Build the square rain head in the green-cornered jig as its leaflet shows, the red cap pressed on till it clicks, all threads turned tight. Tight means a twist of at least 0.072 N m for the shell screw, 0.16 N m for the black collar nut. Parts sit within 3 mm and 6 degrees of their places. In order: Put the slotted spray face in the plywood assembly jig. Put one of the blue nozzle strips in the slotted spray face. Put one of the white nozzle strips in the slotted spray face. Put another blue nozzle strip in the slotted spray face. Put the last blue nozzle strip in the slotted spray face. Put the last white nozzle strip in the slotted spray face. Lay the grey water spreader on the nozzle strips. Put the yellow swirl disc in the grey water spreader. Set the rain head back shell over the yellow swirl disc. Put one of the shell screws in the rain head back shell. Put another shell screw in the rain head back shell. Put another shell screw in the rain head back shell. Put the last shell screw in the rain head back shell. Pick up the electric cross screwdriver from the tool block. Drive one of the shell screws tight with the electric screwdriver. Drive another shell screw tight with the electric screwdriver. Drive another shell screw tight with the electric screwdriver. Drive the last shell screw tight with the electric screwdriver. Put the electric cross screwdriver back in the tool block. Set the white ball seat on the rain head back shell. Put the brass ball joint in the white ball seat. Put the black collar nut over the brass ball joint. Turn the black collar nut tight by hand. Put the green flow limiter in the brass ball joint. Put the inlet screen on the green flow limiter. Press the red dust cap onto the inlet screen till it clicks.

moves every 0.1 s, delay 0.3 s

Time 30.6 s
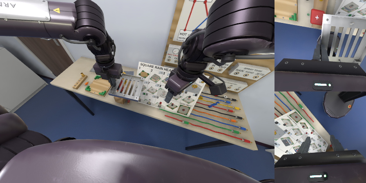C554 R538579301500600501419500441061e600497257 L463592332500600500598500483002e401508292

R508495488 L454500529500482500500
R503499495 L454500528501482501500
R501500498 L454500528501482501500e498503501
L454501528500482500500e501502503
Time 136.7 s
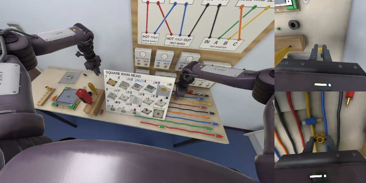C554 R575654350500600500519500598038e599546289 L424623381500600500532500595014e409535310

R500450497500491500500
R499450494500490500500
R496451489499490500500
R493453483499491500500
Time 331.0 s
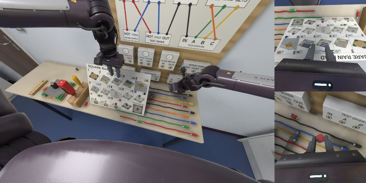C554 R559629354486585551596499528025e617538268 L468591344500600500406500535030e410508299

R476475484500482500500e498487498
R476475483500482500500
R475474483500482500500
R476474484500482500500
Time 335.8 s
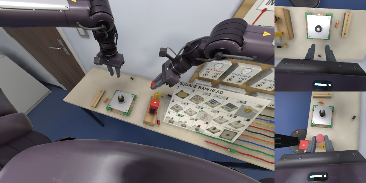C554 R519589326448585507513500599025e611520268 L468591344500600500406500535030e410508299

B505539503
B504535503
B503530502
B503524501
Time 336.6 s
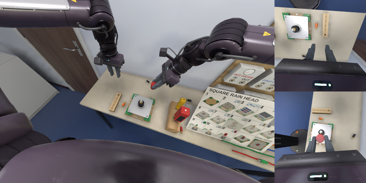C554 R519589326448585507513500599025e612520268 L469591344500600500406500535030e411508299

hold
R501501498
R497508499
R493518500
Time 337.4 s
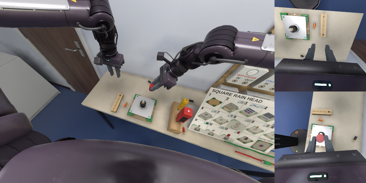C554 R516597326448585506513500599025e610522272 L468591344500600500406500535030e410508299

R491533499
R491529499e491511514
R493525499
R494521500
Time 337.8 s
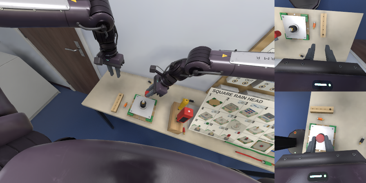C554 R511612327448585506513500599025e606529279 L468591344500600500406500535030e410508299

R497517499
R500513499
R501507499
hold
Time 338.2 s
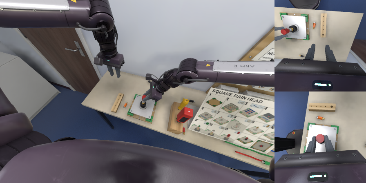C554 R509623327448585506513500599025e603533283 L468591344500600500406500535030e410508299

hold
hold
hold
hold
R499499499
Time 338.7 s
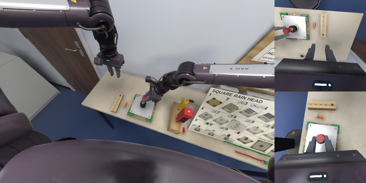C554 R509625327448585507513500599025e603534284 L468591344500600500406500535030e410508299

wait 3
R499500499
R499501499500500501500
R500502499
R500503499
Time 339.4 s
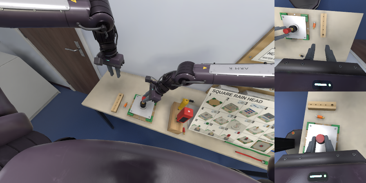C554 R509625327448585507513500599025e603534284 L468591344500600500406500535030e410508299

R500506499
R500510498
R501512498
R501513499
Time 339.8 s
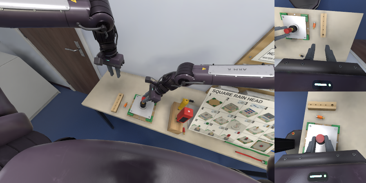C554 R508626327447585507513500599025e603536284 L468591344500600500406500535030e410508299

R500513499
R499511499
R500508499
R501507499
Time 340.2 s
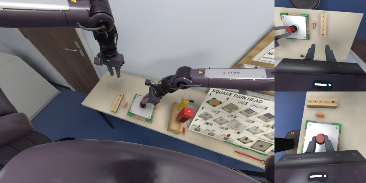C554 R508632327447585507513500599025e602539286 L468591344500600500406500535030e410508299

hold
hold
hold
R501503499
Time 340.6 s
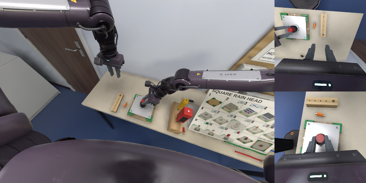C554 R508634328446584507513500599025e602540286 L468591345500600500406500535030e410508299

R500500499
R500498499
hold
R500497499
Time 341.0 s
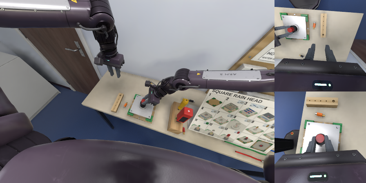C554 R508633327447584507513500599025e602540286 L468591345500600500406500535030e410508299

R500496498
hold
hold
R500497499500500500510
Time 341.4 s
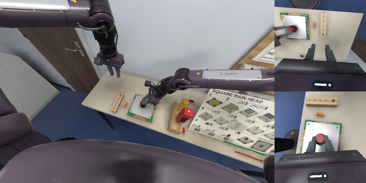C554 R508633327447585507513500599025e602539286 L468591344500600500406500535030e410508299

R500497499501500500509
hold
hold
R502498498
R506490498499501500500
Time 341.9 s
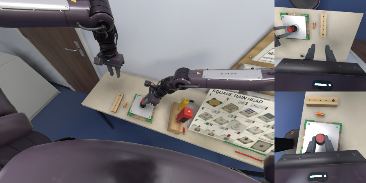C554 R508633327448585507513500599031e602539285 L468591344500600500406500535030e410508298

R511482498499502499500
R513482498499506496500e503484493
R515487497499510493500
R517492497499511492500
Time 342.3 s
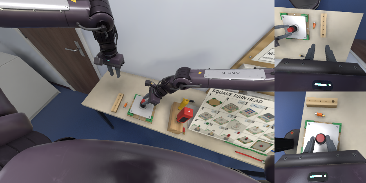C554 R510629327448585507514500599034e604536283 L468591344500600500406500535030e410508299

R520495497498511492500
R522496497497511492500
R523496497497511492500
R523496496497511493500
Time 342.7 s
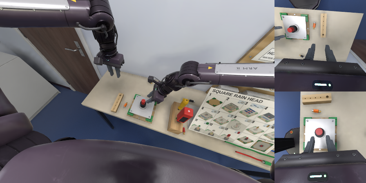C554 R517624326458590513528500596034e605530281 L468590344500600500406500535030e410508299

R523496495497511493500
R524496495496511493500
R523497495496511493500
R522498495495511493500
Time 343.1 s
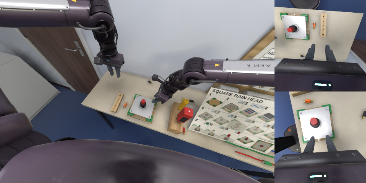C554 R527623325470594514544500590034e607527278 L468591344500600500406500535030e410508299

R521498496495511493500
R519498496495511493500
R518499495495511493500e494492503
R516500496495511494500
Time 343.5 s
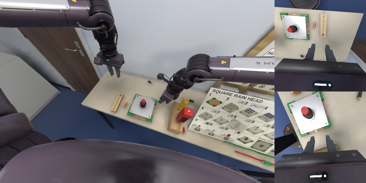C554 R537621324482598512558501581034e607525277 L468590344500600500406500535030e410508299

R515501496495511494500
R512504495494511494500
R509505496494510495500
R504503498496506497500
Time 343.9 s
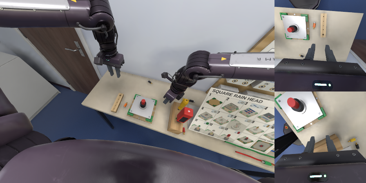C554 R545621322493600506571500570034e605523278 L468591344500600500406500535030e410508299

R501500499499502499500
hold
R500499498
hold
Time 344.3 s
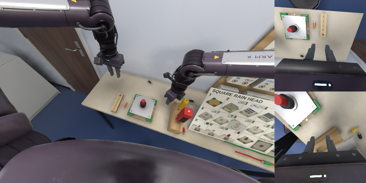C554 R548623321500600500579500561034e602523280 L468591344500600500406500535030e410508299

hold
hold
hold
hold
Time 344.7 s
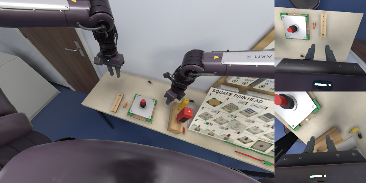C554 R548623321500600500579500561034e602523280 L468591344500600500406500535030e410508299

hold
hold
hold
hold
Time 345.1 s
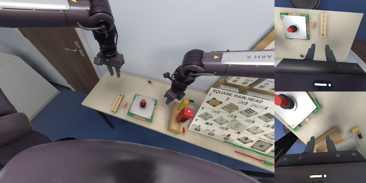C554 R548623321500600500579500561034e602523280 L468591344500600500406500535030e410508299

hold
hold
